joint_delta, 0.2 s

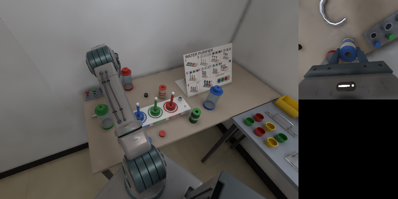R joints 25 58 -11 67 11 56 23, 618 -329 928, -1 0 -100, 86 50 -1, 50. Torso joints 601. Base. Head -52 49. Camera -28 88 1609, 40 -52 -75, -79 -61 0

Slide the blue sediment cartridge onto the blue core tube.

R498489498506500505504496 B500500500 E500500
